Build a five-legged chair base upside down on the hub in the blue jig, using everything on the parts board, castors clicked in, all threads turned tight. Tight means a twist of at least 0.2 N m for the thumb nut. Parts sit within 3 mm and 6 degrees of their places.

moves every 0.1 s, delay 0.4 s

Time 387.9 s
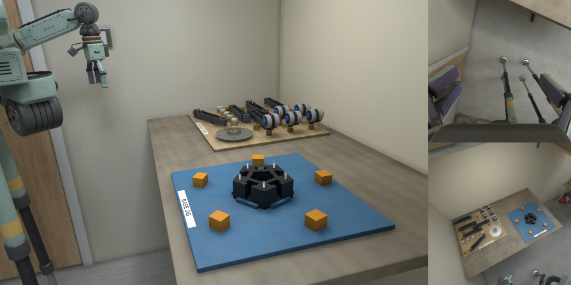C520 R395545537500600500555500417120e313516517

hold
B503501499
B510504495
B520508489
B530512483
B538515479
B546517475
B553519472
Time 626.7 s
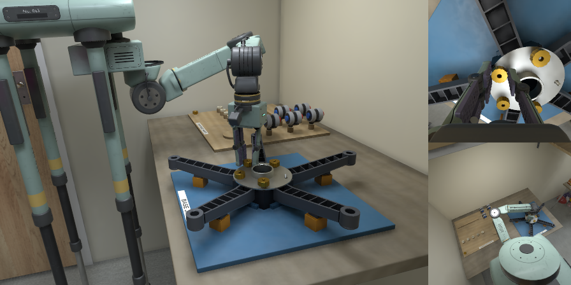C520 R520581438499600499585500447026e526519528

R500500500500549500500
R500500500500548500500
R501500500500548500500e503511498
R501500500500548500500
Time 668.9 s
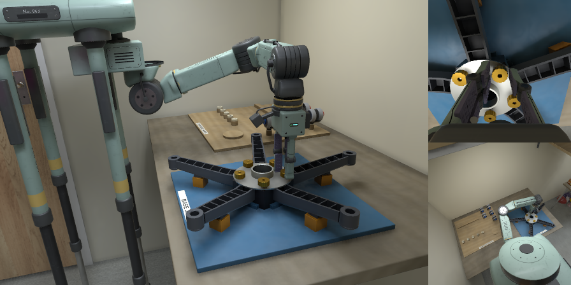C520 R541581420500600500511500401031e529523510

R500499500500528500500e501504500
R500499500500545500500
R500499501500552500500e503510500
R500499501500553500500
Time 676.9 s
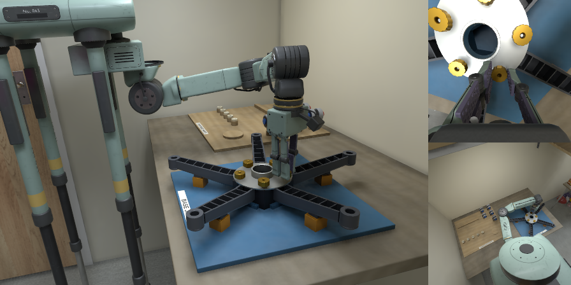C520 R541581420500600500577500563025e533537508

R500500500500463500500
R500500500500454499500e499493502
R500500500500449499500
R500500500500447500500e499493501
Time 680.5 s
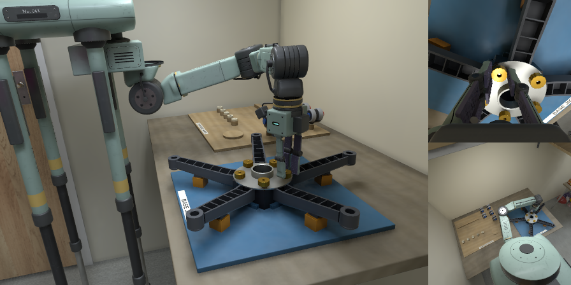C520 R541581420500600500420500439025e531528509

R501500500500554500500e501506499
R501500500500554500500
R501500500500555500500
R501500500500554500500e501505499
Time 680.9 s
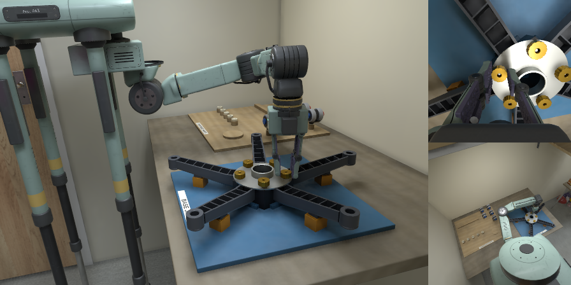C520 R541581420500600500402500518025e532532509

R501500500500555500500
R501500500500551500500
R500500500500533500500
hold
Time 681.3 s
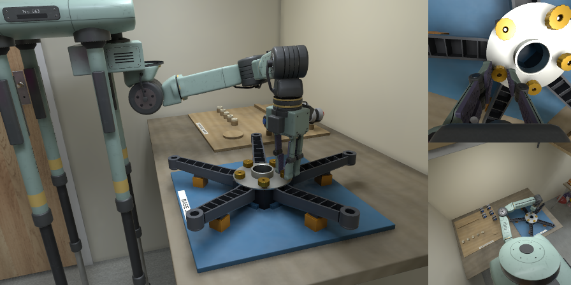C520 R541581420500600500446500584025e532536509

hold
R500500500500501500500
hold
hold
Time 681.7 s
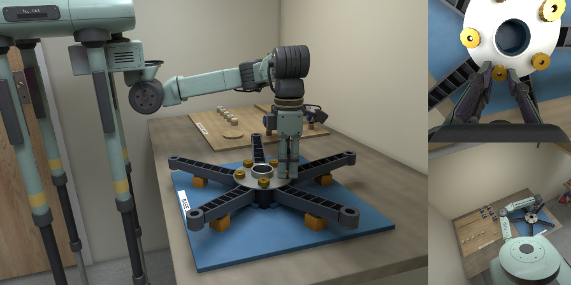C520 R541581420499600500511500599025e533539508

R500500500500489500510e499494502
R500500500500477500506
R500500500500472500500
R500500500500471500500
R500500500500470500500
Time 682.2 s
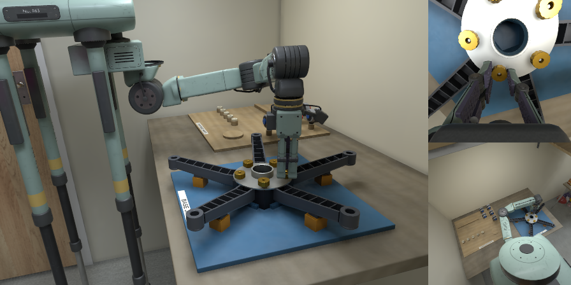C520 R541581420500600500511500599025e533539508

R501500500500472500500e499493501
R500500500500484500500
R500499500500495500500
hold
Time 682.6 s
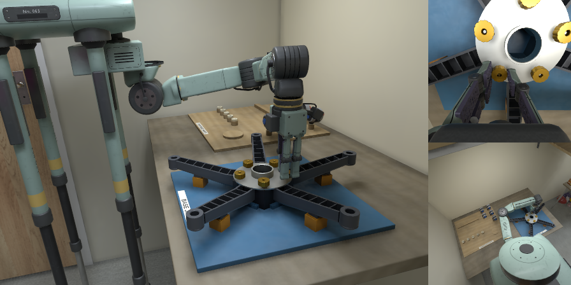C520 R541581420500600500470500595028e533537509

hold
R499500500500504500484
R499501500500511500500
R500501500500528500500
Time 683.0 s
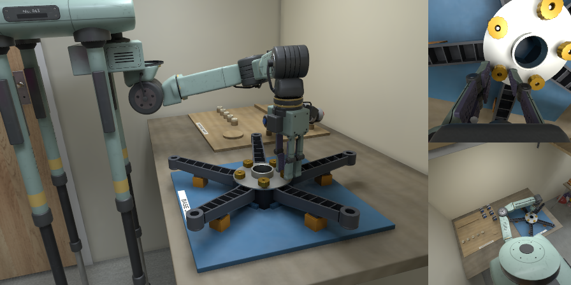C520 R541581420500600500451500587031e532535509

R500500500500545500500e501506498
R501500500500553499500
R500500500500556500500e500500499
R500500500500554500500e499491501
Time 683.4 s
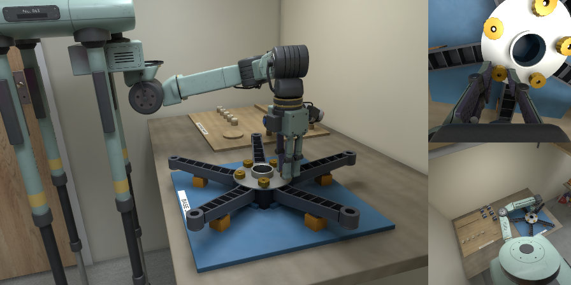C520 R541581420500600500463500593026e532536509

R500500500500551500500e499493501
R500500500500532500500
R500500500500512500500
R500500500
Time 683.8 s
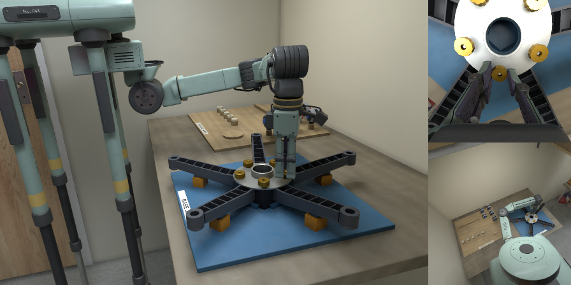C520 R541581420500600500540500592026e533538508

hold
R500500500500501500510
R500500500500501500508
hold
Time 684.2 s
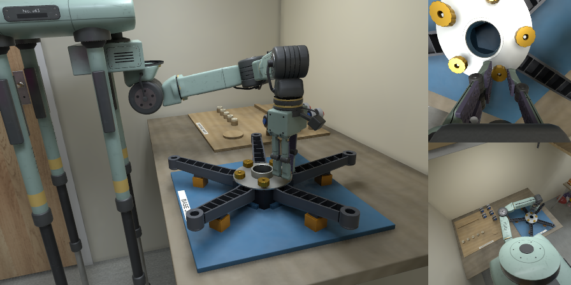C520 R541581420500600500571500570025e532536508

R500500500500500500500
R500499500
R500496500
R500492501
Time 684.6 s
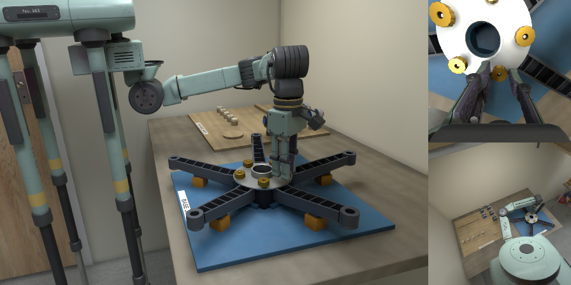C520 R541581420500600500572500570033e532536508

R499486504500499500500
R499481510500498500500e497486510
R497481523500496500500e494475525
R495484537500493500500e492476539
